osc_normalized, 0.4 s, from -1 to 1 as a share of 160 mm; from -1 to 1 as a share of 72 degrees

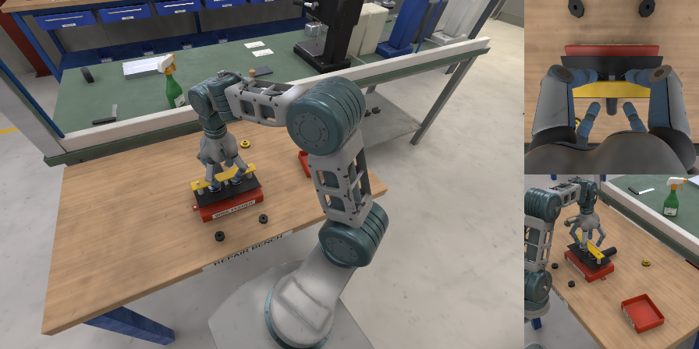R 484 -1 133, 0 0 -100, 77 64 0, 69, tips 0 -44 157, 44 0 157, 0 44 157, -44 0 158. Base. Camera 8 126 688, 56 -31 -76, -48 -88 0

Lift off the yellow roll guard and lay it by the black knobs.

[-0.001, 0.000, -0.064, 0.000, 0.000, 0.000, 0.14, 0.000, 0.000, 0.000, 0.000, 0.000, 0.000, 0.000, 0.000, 0.000, 0.000, 0.000, 0.000, 0.000, 0.000, 0.000]
